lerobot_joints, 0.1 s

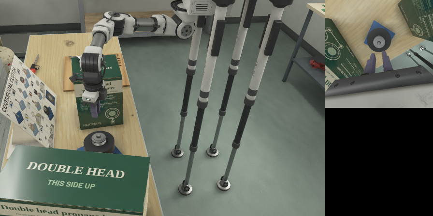R joints -14 100 -91 70 -80 92 101, 651 472 259, 0 0 -100, -30 -95 0, 19. Torso joints 669. Base. Camera 556 1378 1035, -14 -76 -64, -99 13 6
{"j1.pos": -13.7, "j2.pos": 100.1, "j3.pos": -91.1, "j4.pos": 70.0, "j5.pos": -80.4, "j6.pos": 92.3, "j7.pos": 101.5, "grip.pos": 18, "t1.pos": 668.6, "forward.pos": 0.0, "left.pos": 0.0, "turn_left.pos": 0.0}

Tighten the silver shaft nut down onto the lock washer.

{"done": true}
